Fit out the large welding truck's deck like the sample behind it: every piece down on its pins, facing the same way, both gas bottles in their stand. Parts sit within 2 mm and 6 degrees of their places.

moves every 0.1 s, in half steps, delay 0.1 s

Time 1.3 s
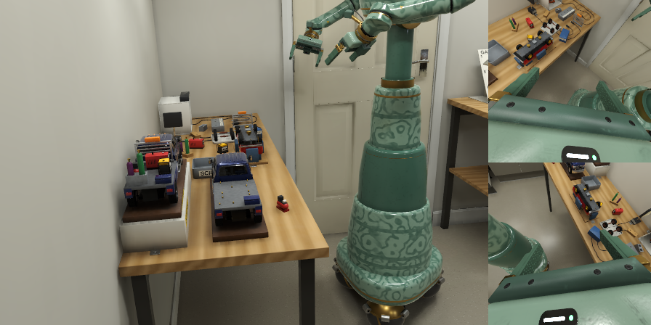C519 R563559757468563429406471517110e642487796 L579547644455564562581501558110e673491600

hold
B501500499
B504500498
B508500496
B512500493
B516500490
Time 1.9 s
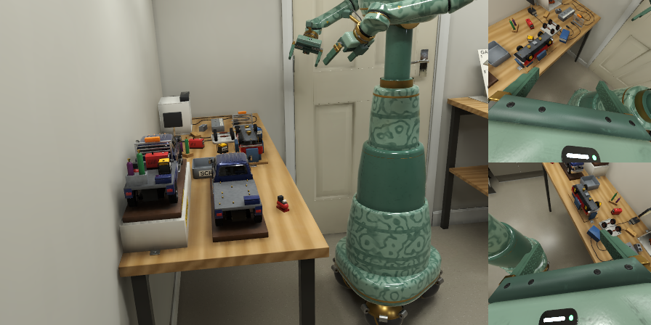C519 R562559757467563429406471518110e641487796 L576546645455564562582501557110e669491599

B520499488
B524499487
B527499485
B529499484
R498500499 B532499482
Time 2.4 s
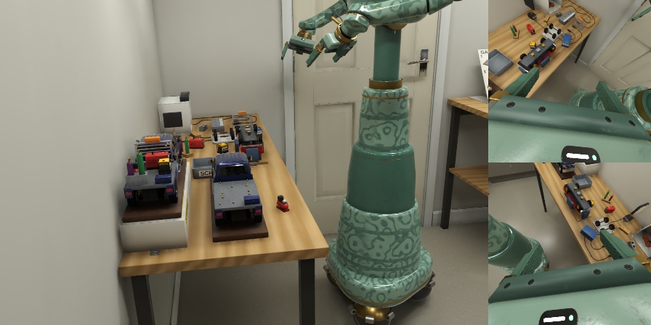C519 R552559759463563431407471523110e633487794 L560546646459564565585501553110e651491596

B534499481
B535499480
B536499480
B537499479
B537499479
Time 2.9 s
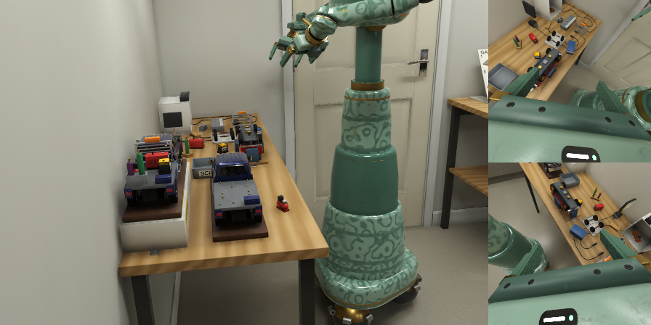C519 R538559763458563434409471530110e622487792 L538547650464564568589501546110e624491592

B537499479
B536499480
B534499480
B533499481
B531499482
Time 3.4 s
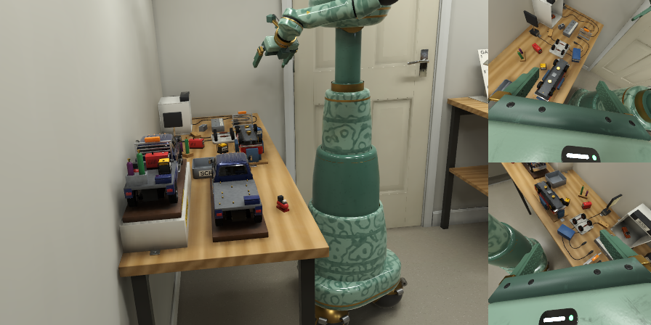C519 R525559768454563437412471537110e610487790 L516547655469564570592501540110e598491591

B528499484
B525499486
B522500488
B519500489
B515500491
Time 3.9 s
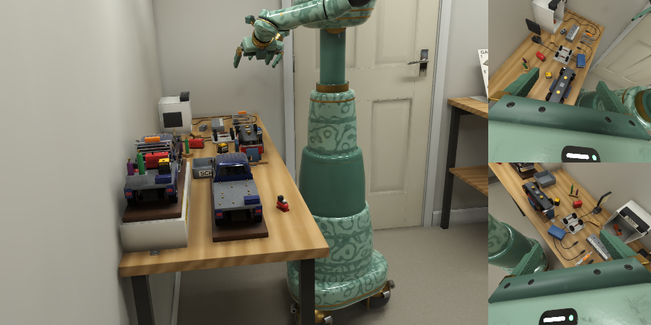C519 R516560772450563440414471541110e602487789 L501547660473564572594501535110e580491592

B511500494
B507500497
hold
hold
hold
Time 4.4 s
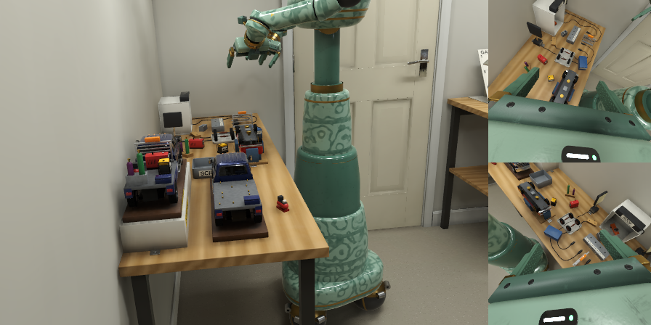C519 R513559773450563440414471542110e600487789 L497547661474564572594501534110e575491592

R492498490503492502500 L500500504498506506500
R477496476507484504497 L495502511494516513500
R456494461514470509500 L490504520489528524500
R443492448519456512493 L487506527486538534500
R437486446524448515500 L487506532484546540500
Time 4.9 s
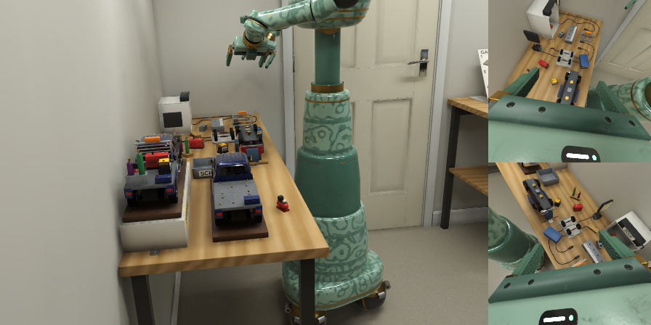C519 R505558765459565436409463520100e591489791 L496547665476565572597519514110e571492594

R436484452528448515493 L487506532484548540495
R435482461531448518500 L489504533484548540500
R435480471534450517493 L487504532485548543497
R438476482537452516500 L487502532485550543500
R436472493539454517493e426494493 L488502530486550541496
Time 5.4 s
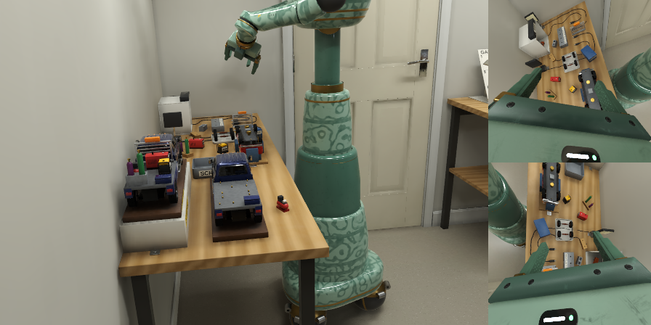C519 R488554755478579443420452464086e569489792 L492549674483568571578553467102e561494598

R434468503540456518500 L488502530486548541500
R430464510543458518493 L486502529486550541497
R428458521548462518500 L487500527486550541500
R426452527548464518494 L486498526487550539497
R424444535549466519500 L486498526487550539500e467502522
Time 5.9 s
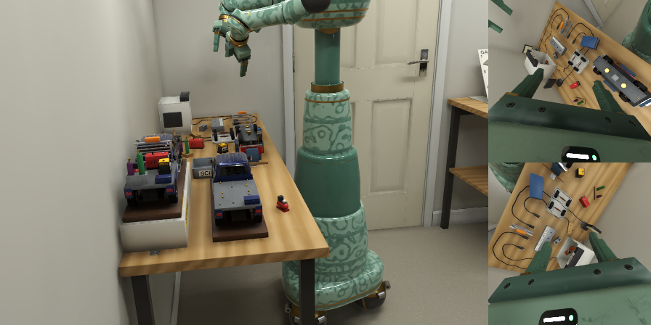C519 R469544759480594472450466421066e550485791 L488549682489572568530568433092e552494602

R423436539550470518500 L486498526487550539496
R428432542549474517500 L487498525487552539500
R438434539544480516500 L485498524487552539497
R456450529532486513500 L484498521487552539500
R472466518519492507497 L484496521487552539496
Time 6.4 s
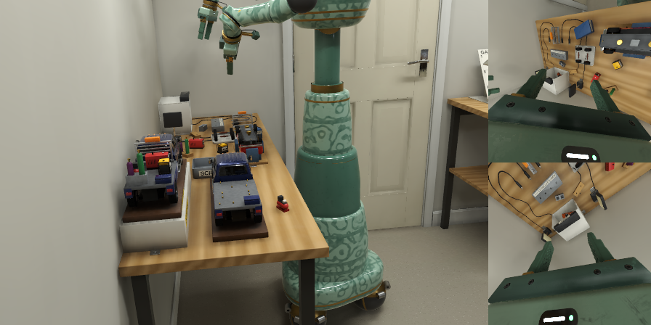C519 R451527769469595505473496404066e537478790 L484549689493577563470559425085e542493607

R487482509510496504497 L485496519485552538500
L484494518486552536497
L482494517486552536500
L482494517486554536497
L480494516485554535500
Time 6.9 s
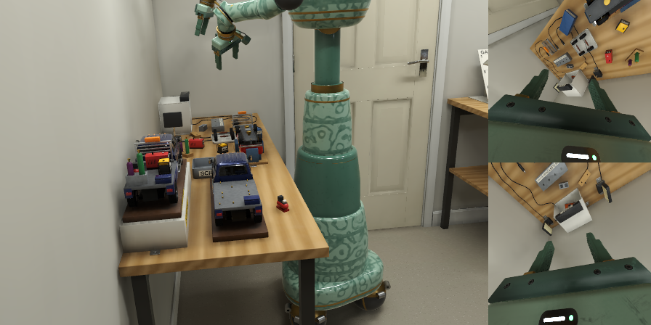C519 R449525770467594509474500403063e536477790 L479548694494583556421530447075e533490612

L480492513485554535496
L480492513486554534500
L478492512484554533497
L477490509484554533500
L477488509484554533497
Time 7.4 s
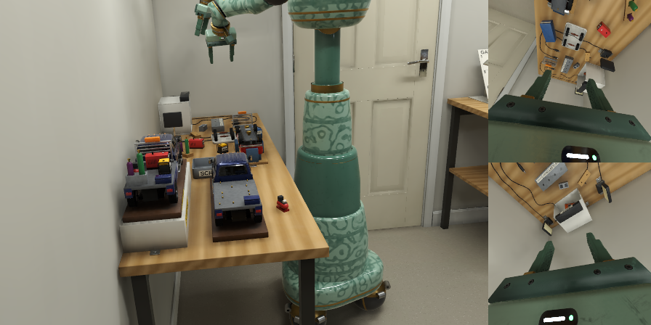C519 R449525770467594509474500403063e536477790 L474546697493588546400496492068e524486617

L476488508482556531500
L475488506481556530496
L473486505481556530500
L472486506479556529497
L473484505480554528500
